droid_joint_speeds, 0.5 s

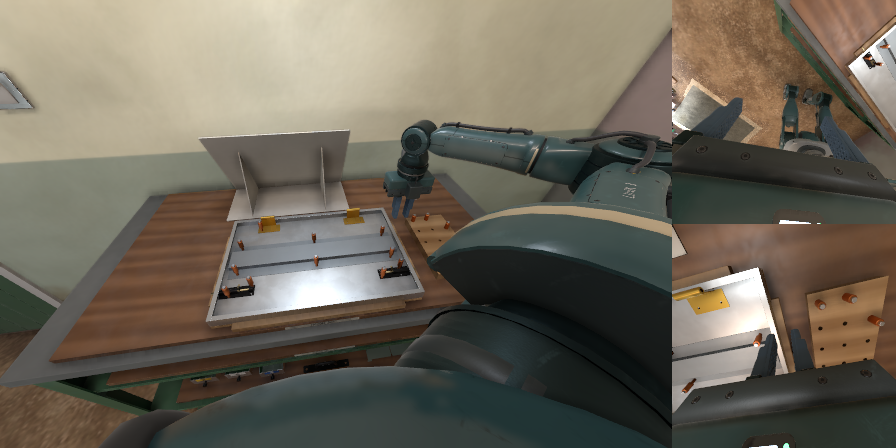R joints 70 92 -75 104 90 -85 42, 358 -496 95, 1 0 -100, -51 -86 -1, 21. L joints 150 55 -113 111 -50 105 -126, 333 249 372, 0 0 -100, 0 -100 0, 110. Torso joints 393. Base. Head -39 42. Camera 94 -53 488, 58 -47 -67, -63 -78 0

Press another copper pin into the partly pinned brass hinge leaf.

[0.07, 0.42, -0.20, -0.16, 0.12, 0.13, -0.58, 0.81, 0.00, 0.00, 0.00, -0.01, 0.00, 0.00, 0.00, 0.00, -0.002, 0.000, 0.000, 0.000, 0.00, 0.00]
